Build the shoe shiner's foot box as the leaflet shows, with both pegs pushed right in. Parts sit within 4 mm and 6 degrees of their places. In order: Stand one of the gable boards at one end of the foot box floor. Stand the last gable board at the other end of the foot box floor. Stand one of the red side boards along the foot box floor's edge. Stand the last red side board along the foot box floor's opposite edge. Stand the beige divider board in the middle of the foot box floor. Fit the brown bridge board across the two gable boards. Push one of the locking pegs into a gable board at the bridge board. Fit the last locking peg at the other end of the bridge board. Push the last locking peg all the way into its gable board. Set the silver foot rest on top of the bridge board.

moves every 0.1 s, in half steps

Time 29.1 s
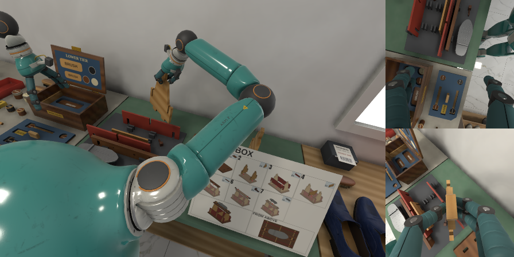C542 R479602436467584542584506554006t500490645i512512646m488512646e547568356 L378610407525597498488501401126t500575645i512426647m488426647e308581366

R578502443497536503500
R576502444496536504500
R573508450496534504500
R569510454498534504500
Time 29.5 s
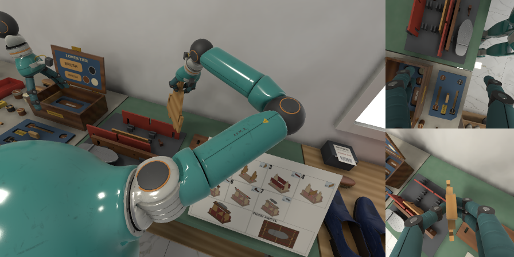C542 R496603425477585548595510529006t500490645i512512646m488512646e558566339 L378610407525597498488501401126t500575645i512426647m488426647e308581366

R566512459498536504500
R561512463497536503500
R558516469496536504500
R556520473496536504500
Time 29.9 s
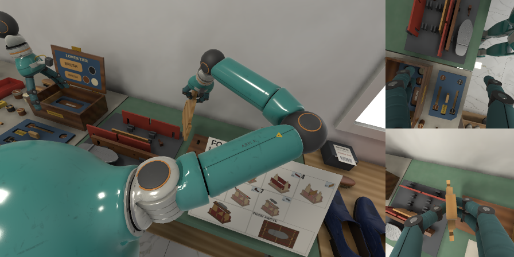C542 R510606417488585552599513502006t500490645i512512646m488512646e563566327 L378610406525597498488501401126t500575645i512426647m488426647e308581366

R555524477497534503500
R552530477497534503500
R546542480498532504500
R539550483500526503500
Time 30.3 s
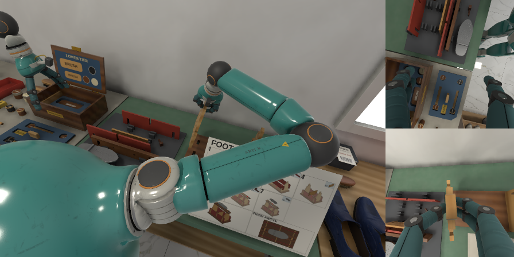C542 R522613412499586552596516477006t500490645i512512646m488512646e565567319 L378610407525597498488501401126t500575645i512426647m488426647e308581366

R525552488499516501500
R510548493499508501500
R501536499
R500526500
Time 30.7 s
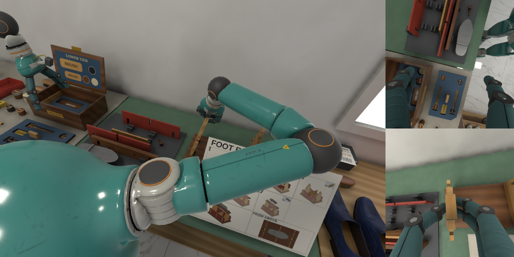C542 R526624410502586551594516469006t500490645i512512646m488512646e566569318 L378610407525597498488501401126t500575645i512426647m488426647e308581366

R500512500
hold
R500498500
hold
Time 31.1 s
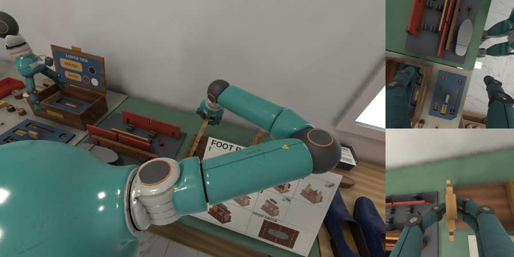C542 R526625410502586551594516469006t500490645i512512646m488512646e566569318 L378610407525597498488501401126t500575645i512426647m488426647e308581366

hold
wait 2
R500506500500500497500
R501514501500502494500
R501516501
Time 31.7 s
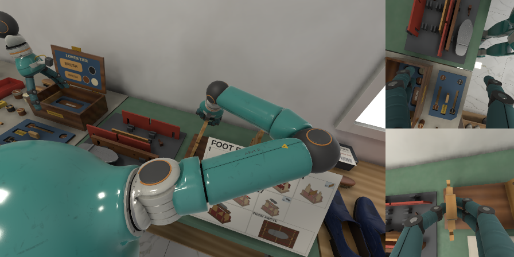C542 R526627411504586551594514468006t500490645i512512646m488512646e566570319 L378610406525597498488501401126t500575645i512426647m488426647e308581366

R501512501
R501510499t500527484m500476488
R501508499
R503504497
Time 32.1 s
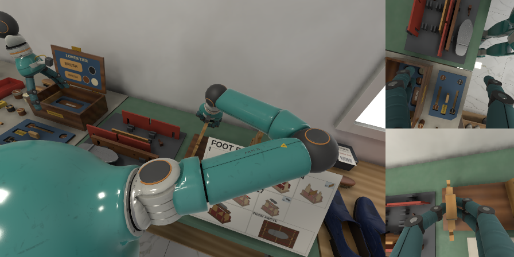C542 R526629411505586551594514468006t500490645i512512646m488512646e566570319 L378610407525597498488501401126t500575645i512426647m488426647e308581366

R504500499
R504500499499500499500
R501500499499500496500
R490500504498500491500e495496521
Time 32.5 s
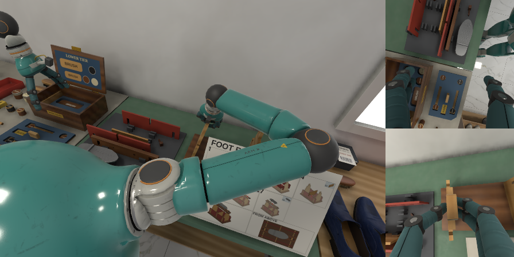C542 R527630410506586551594512468006t500490645i512512646m488512646e566570319 L378610407525597498488501401126t500575645i512426647m488426647e308581366

R478502506496500490500
R473504509496500487500
R474504507496500487500
R486500505498500491500
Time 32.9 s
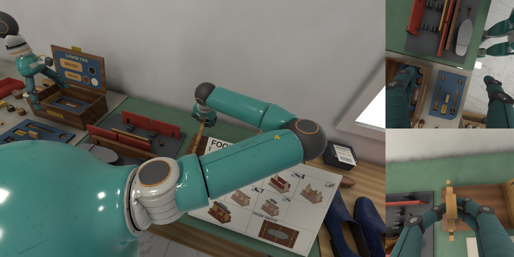C542 R522630412514586548595503468006t500490645i512512646m488512646e564570328 L378610407525597498488501401126t500575645i512426647m488426647e308581366

hold
hold
hold
hold
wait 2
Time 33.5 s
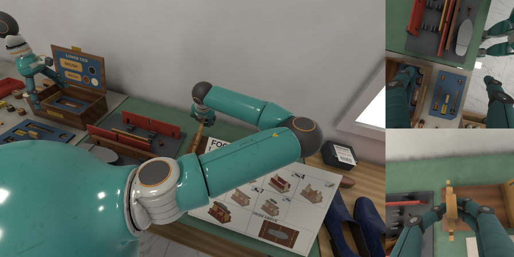C542 R522630412515586548595502467006t500490645i512512646m488512646e564571329 L378610407525597498488501401126t500575645i512426647m488426647e308581366

R493504501499500496500
R487508504498500491500
R487510504498500491500
R491508502499500493500
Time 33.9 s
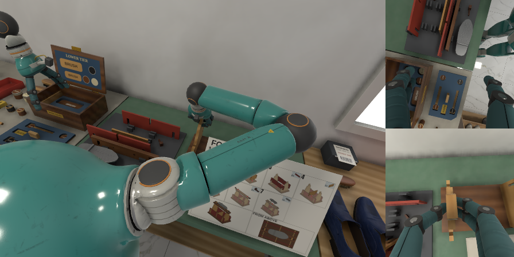C542 R520632413519586547595497468006t500490645i512512646m488512646e562571333 L378610407525597498488501401126t500575645i512426647m488426647e308581366

hold
R500502500t500521489i500482492m500481491
Rt500507497i500494498m500493498
Rt500499500i500501500m500501500
Rt500498500i500502500m500502500
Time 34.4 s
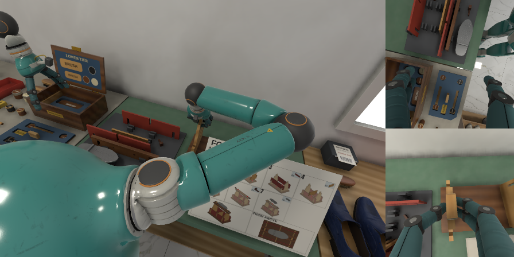C542 R520632413520586547594495468008t500488645i512513646m488513647e562572334 L378610406525597498488501401126t500575645i512426647m488426647e308580366

Rt500497500i500503500m500503500
Rt500497500i500504500m500504500
Rt500488500i500511500m500511500
Ri500509500m500509500
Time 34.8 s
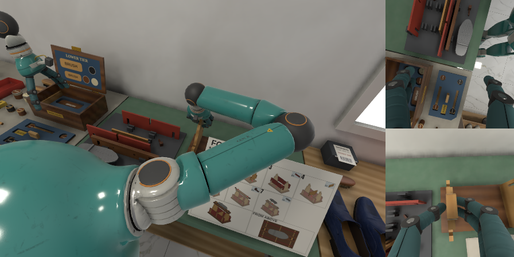C542 R520633413520586547594495468019t500482645i512519646m488518647e562572334 L378610407525597498488501401126t500575645i512426647m488426647e308581366

hold
hold
hold
hold
R500478500
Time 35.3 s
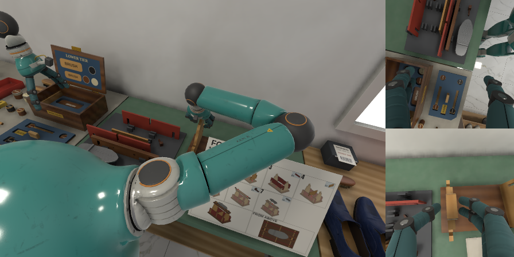C542 R520633413520586547594495468033t500474645i512525646m488524647e562572334 L378610407525597498488501401126t500575645i512426647m488426647e308581366

R500454500
R500438500
R499432501t500498500i500501500m500501500
R496428504500496500500
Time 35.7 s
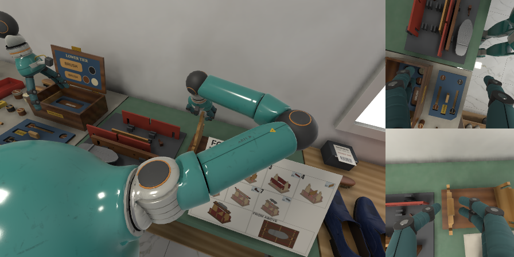C542 R519620413520586547595495468034t500474645i512525646m488525647e562568333 L378610406525597498488501401126t500575645i512426647m488426647e308580366

R491434508497492500500m500501500e491476502
R478456515496480498500m500501500
R465478521494470497500
R459498524494464497500
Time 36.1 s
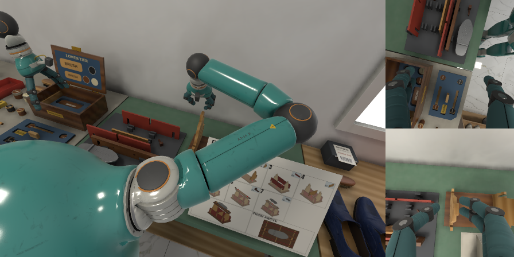C542 R515610416515587547598494482036t500473645i512526646m488526647e560565335 L378610406525597498488501401126t500575645i512426647m488426647e308580366

R459506524494464497500
R461512522494464497500
R459514524494464497500
R459518524494464497500
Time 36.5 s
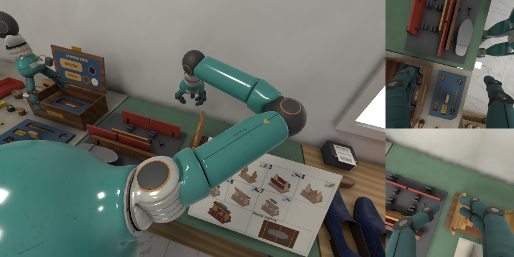C542 R505612421504589545599491509036t500473645i512526646m488526647e557566341 L378610406525597498488501401126t500575645i512426647m488426647e308580366

R458520525494464497500
R458522525494464497500
R458524525493464498500e481508533
R456530526493464498500e477510537
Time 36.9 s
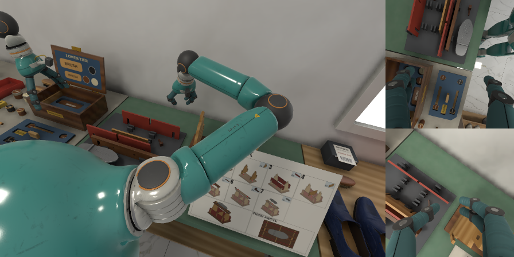C542 R496617426494591540593490536036t500473645i512526646m488526647e553569349 L378610407525597498488501401126t500575645i512426647m488426647e308580366

R453538529494464497500e472518544
R448548529494464497500e469524547
R443554530494462497500e465528548
R441548527494462497500e461528549
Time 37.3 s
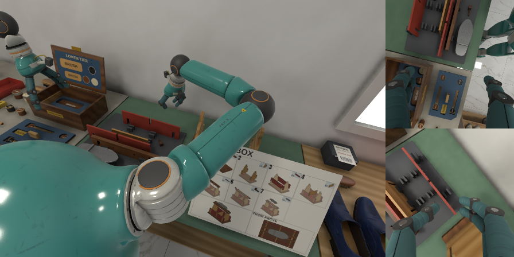C542 R484627432486593533579490561036t500473645i512526646m488526647e546573359 L378610406525597498488501401126t500575645i512426647m488426647e308580366

R439538523494464497500e458522546 Le500496497
R441528518494466497500
R441516518494464497500
R441518516494464497500
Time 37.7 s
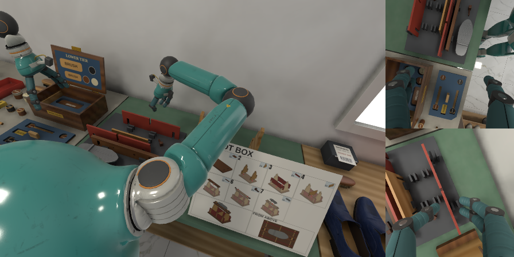C542 R471634436480595524559492581036t500473645i512526646m488526647e536578369 L378610406525597498488501401126t500575645i512426647m488426647e308580366

R440516514494466497500
R446520512494468497500
R451526512496470498500
R467536508499480499500
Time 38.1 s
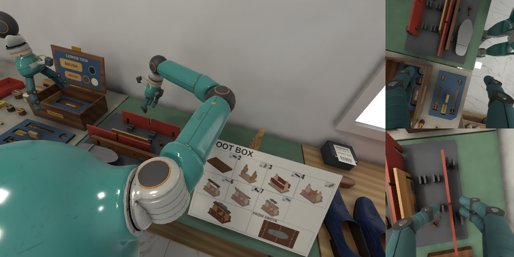C542 R459638439477596514537495593036t500473645i512526646m488526647e525582376 L378610407525597498488501401126t500575645i512426647m488426647e308580366

R480542505499488499500
R491536502
R497526500e499508501
R500514500e501500499
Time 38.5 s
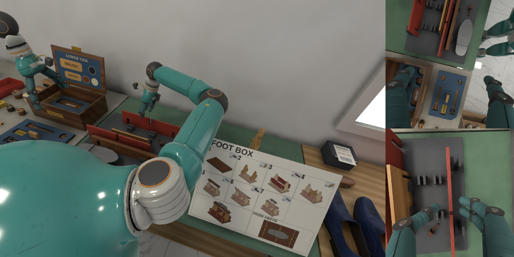C542 R456646439477597512532495595036t500473645i512526646m488526647e522586378 L378610407525597498488501401126t500575645i512426647m488426647e308580366

hold
hold
hold
hold
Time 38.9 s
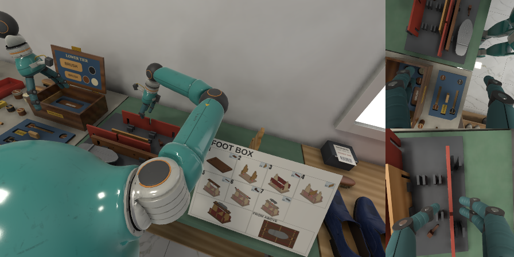C542 R456647439477596513532495595036t500473645i512526646m488526647e522586378 L378610407525597498488501401126t500575645i512426647m488426647e308580366

hold
hold
R501516501t500504500i500495500m500495500
R501532504501500501500
R501540504t500504500i500495500m500495500
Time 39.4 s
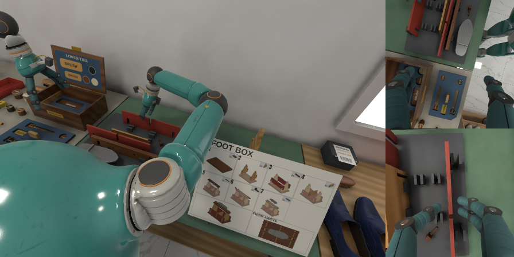C542 R456651440476596513532495595029t500476645i512522646m488522647e522588378 L378610407525597498488501401126t500575645i512426647m488426647e308580366

R501540501t500504500i500497500m500497500
R500538500t500507498i500495498m500494498
R499530499t500502500i500499500m500499500
R500518500t500505499i500495499m500495499
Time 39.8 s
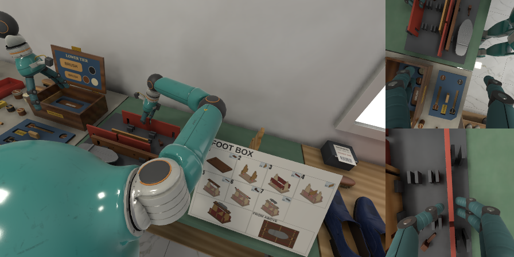C542 R456658440476596513532495595021t500481644i512518646m488518646e522592378 L378610407525597498488501401126t500575645i512426647m488426647e308580366

Rt500498501i500502501m500501501
Rt500498501i500502501
Rt500501501i500498501m500497501
Rt500504500i500496500m500495500
Rt500504500i500495500m500495500
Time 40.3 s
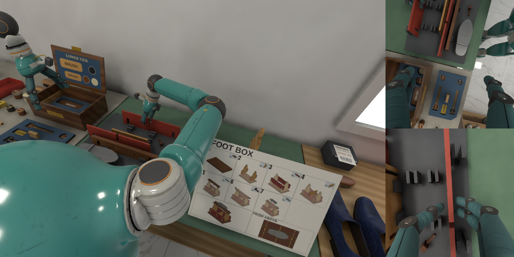C542 R456659440476596513532495595017t500482645i512517647m488515647e522593378 L378610407525597498488501401126t500575645i512426647m488426647e308580366

R500500500t500504500i500495500m500494500
Rt500504500i500495500m500495500
Rt500504500i500495500m500494500
Rt500504500i500495500m500494500
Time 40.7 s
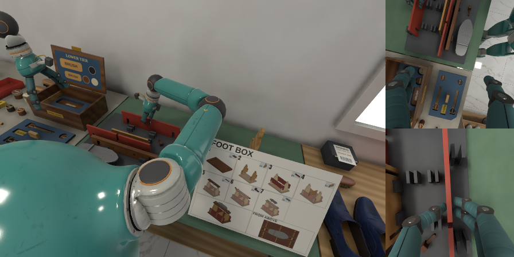C542 R456659440476596513532495595007t500487645i512511647m488510647e522593378 L378610407525597498488501401126t500575645i512426647m488426647e308580366

Rt500499500i500495500m500499499
Rt500501500i500499500m500498499
Rt500513494i500492496m500490495
Rt500524487i500484491m500481491
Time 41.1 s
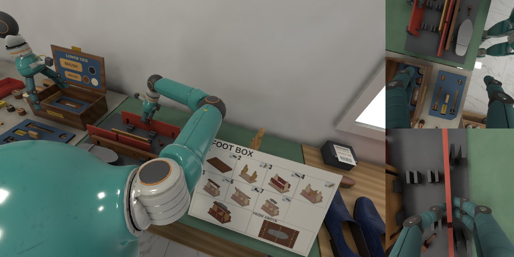C542 R456659440476596513532495595003t500488645i512508646m488508647e522593378 L378610407525597498488501401126t500575645i512426647m488426647e308580366

Rt500530481i500478487m500476487
Rt500529483i500478488m500476487
Rt500528483
hold
hold
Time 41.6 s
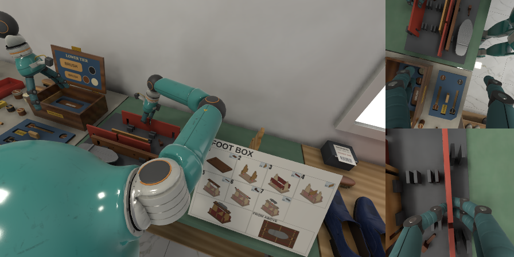C542 R456659440476596513532495595001t500489644i512508646m488508646e522593378 L378610407525597498488501401126t500575645i512426647m488426647e308580366

R500478500
R500454500
R501432501e501460499
R507420502e503454497
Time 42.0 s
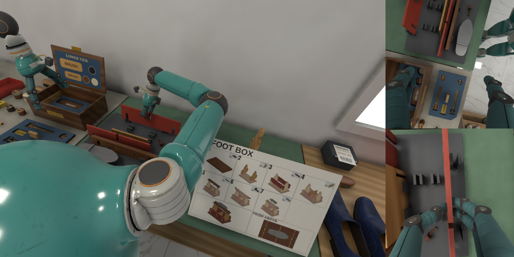C542 R456648440476596513532495595001t500489644i512508646m488508646e522588378 L378610407525597498488501401126t500575645i512426647m488426647e308580366

R520408504501500499500e509450492
R534406507
R548408511504500499500
R562420514506500497500
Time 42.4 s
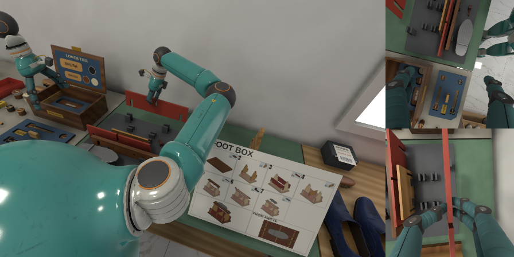C542 R465628442477596516532492594001t500489644i512508646m488508646e526578375 L378610407525597498488501401126t500575645i512426647m488426647e308580365

R574430513507500496500
R583440508507500496500
R592456500509500498500
R599472493510500496500e559484455
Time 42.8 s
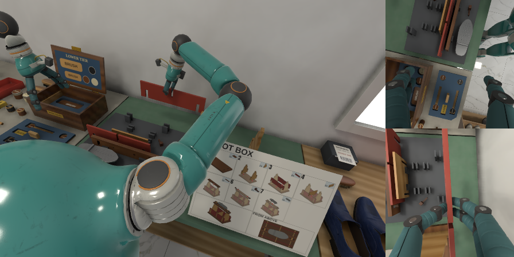C542 R484617443479595522532485594001t500489644i512508646m488508646e535573369 L378610407525597498488501401126t500575645i512426647m488426647e308580365

R601490486512500495500e562490449
R601498481512500495500e562498443
R602504478512500495500e559502441
R600510474510500496500e557502435
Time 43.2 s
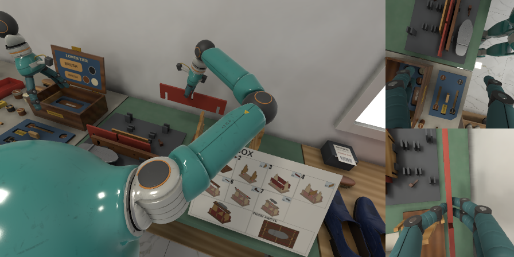C542 R506617440482594530531476592001t500489644i512508646m488508646e548572357 L378610406525597498488501401126t500575645i512426647m488426647e308580365

R599514469507500496500
R598508468507500496500
R598508462506500497500
R596508456
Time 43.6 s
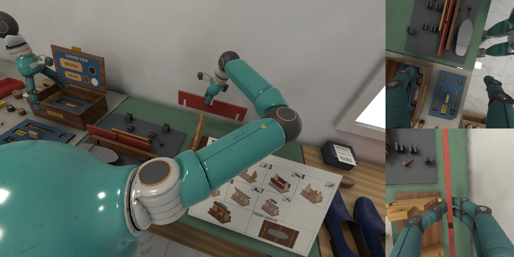C542 R528619432484592535531471591001t500489644i512508646m488508646e559573342 L378610407525597498488501401126t500575645i512426647m488426647e308580366

R593510453501500499500
R587514453
R574528457
R558540466
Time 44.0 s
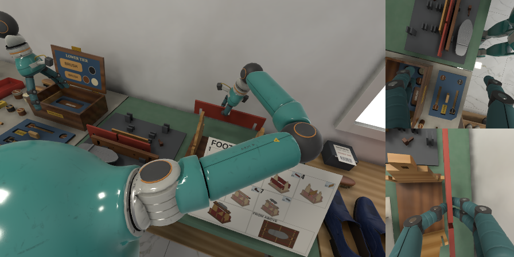C542 R546624423484592536530470590001t500489644i512508646m488508646e565573328 L378610406525597498488501401126t500575645i512426647m488426647e308580366

R535548479
R516548491
R506538497
R501526499
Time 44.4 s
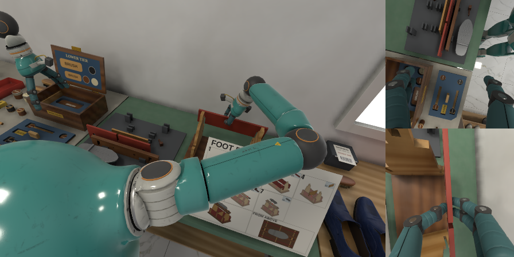C542 R549633421484592536530470590001t500489644i512508646m488508646e566575325 L378610407525597498488501401126t500575645i512426647m488426647e308580366

hold
hold
R499500501
hold
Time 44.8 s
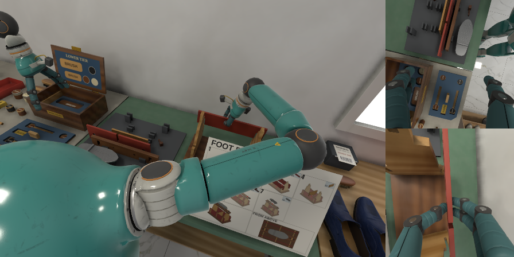C542 R549634421484592536530470590001t500489644i512508646m488508646e566576325 L378610407525597498488501401126t500575645i512426647m488426647e308580366

R500500500
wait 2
R499508499
R497516497
R497512497
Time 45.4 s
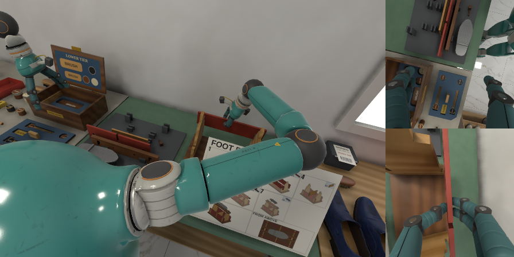C542 R549636420484592536530470590001t500489644i512508646m488508646e566576325 L378610407525597498488501401126t500575645i512426647m488426647e308580366

hold
R500502500
R500504500
R500504497
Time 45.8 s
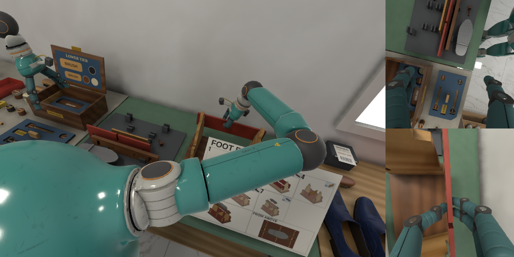C542 R549637420484592536530470590001t500489644i512508646m488508646e566576325 L378610407525597498488501401126t500575645i512426647m488426647e308580366

R499502496
R497502494497502500500
R499502496496502501500
R501502504491500502500e492500518
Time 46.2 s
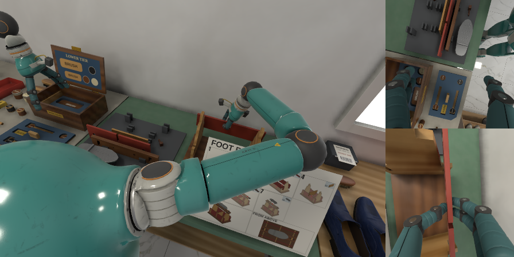C542 R549637419484593534531472591001t500489644i512508646m488507646e566576324 L378610406525597498488501401126t500575645i512426647m488426647e308580366

R505502512484500504500
R506504516483500505500
R505508514483500505500
R502502511487500504500
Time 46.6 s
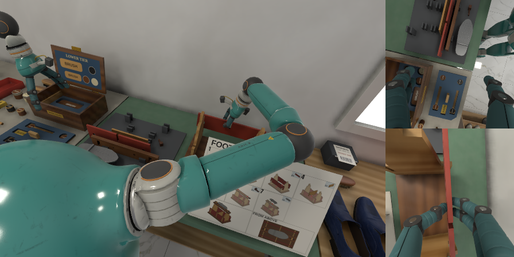C542 R549638422481595523532484593001t500489644i512508646m488507646e564578333 L378610407525597498488501401126t500575645i512426647m488426647e308580365

R500500506
hold
hold
hold
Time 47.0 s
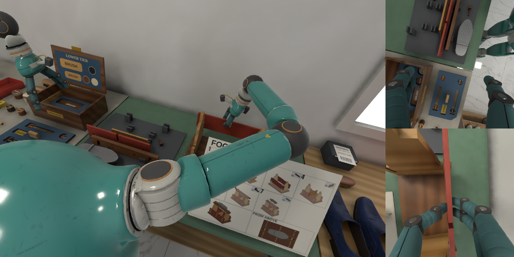C542 R549638422480596521532487594001t500489644i512508646m488508646e563579335 L378610406525597498488501401126t500575645i512426647m488426647e308580365

Rt500527484i500477487
hold
hold
hold
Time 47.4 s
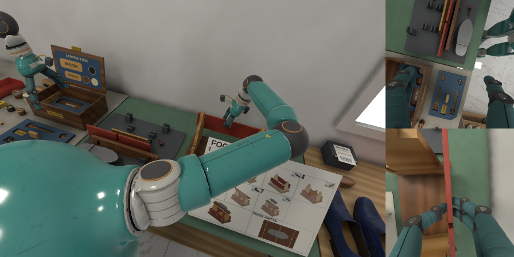C542 R549639422480596521532486594001t500489644i512508646m488507646e563579335 L378610407525597498488501401126t500575645i512426647m488426647e308580365

R504508504496500501500
R507516507491500502500
R500522506494498503500
R496522504
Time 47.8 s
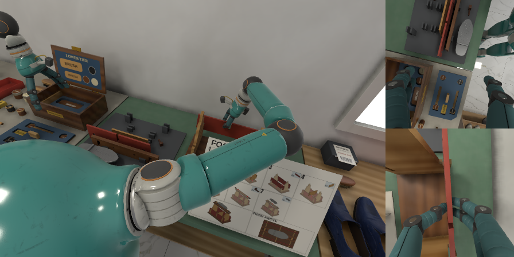C542 R550642424478596517532491594001t500489644i512508646m488507646e562581338 L378610407525597498488501401126t500575645i512426647m488426647e308580365

R497522500500500500500
R500520500
R501518499
R500514497
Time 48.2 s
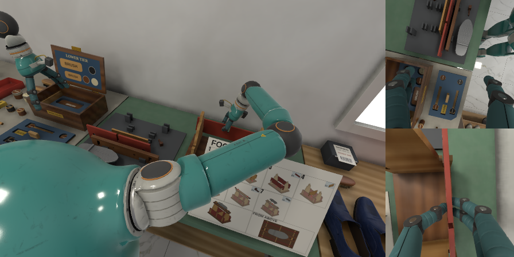C542 R550647423479596517532491594001t500489644i512508646m488507646e562582339 L378610407525597498488501401126t500575645i512426647m488426647e308580365

R499508496
R499502496
R499500493
R499500493
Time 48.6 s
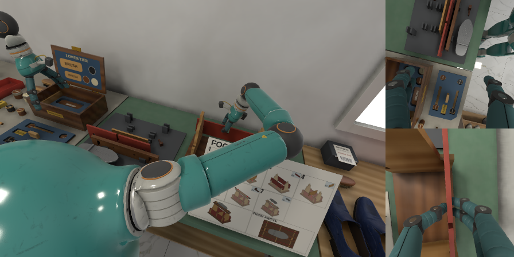C542 R549647422479596517532490594001t500489644i512508646m488508646e563583338 L378610407525597498488501401126t500575645i512426647m488426647e308580365

R499502499
R500502503
R503502506
R502500509
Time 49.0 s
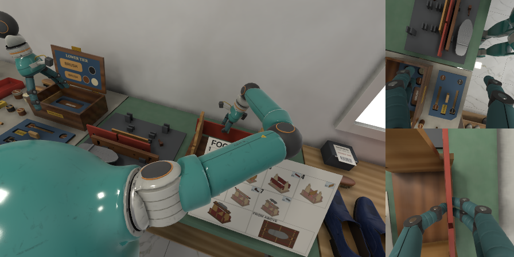C542 R550648423479596517532491594001t500489644i512508646m488507646e562583338 L378610406525597498488501401126t500575645i512426647m488426647e308580365

R501502504
R499502499
R499506499
R499506499
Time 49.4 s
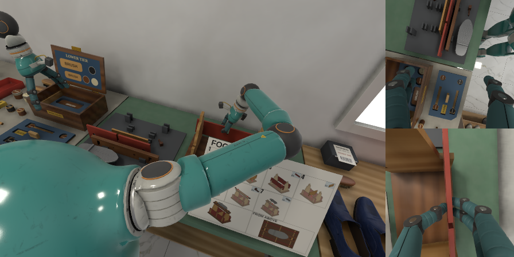C542 R549649423479596517532491594001t500489644i512508646m488507646e562583338 L378610407525597498488501401126t500575645i512426647m488426647e308580365

hold
hold
R500500500
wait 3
R500510500
